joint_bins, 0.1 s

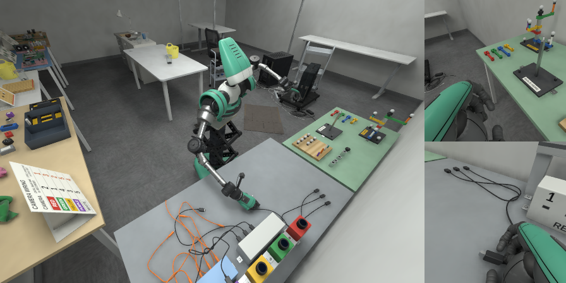R joints 27 56 -10 66 95 -59 -17, 548 -451 777, -1 50 -86, 100 1 -1, 19, tips 17 22 106, 17 69 107, 7 44 74, -10 40 65, -21 39 59. L joints 60 117 -55 131 -121 54 -69, 440 470 990, 44 -20 -88, -42 -91 0, 14, tips 17 -27 107, 17 -68 108, 6 -43 74, -10 -40 66, -21 -39 59. Torso joints 214. Base. Camera 678 -1036 1748, -44 59 -68, 79 61 2

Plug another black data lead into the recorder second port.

128 130 129 130 128 127 130 22 128 129 128 128 127 128 128 128 128 128 128 128 128 128 128 128 128 128 128 128 128 128 36 128 128 128 128 128 128 128 128 128 128 128 128 128 128 128 128 128 128 128
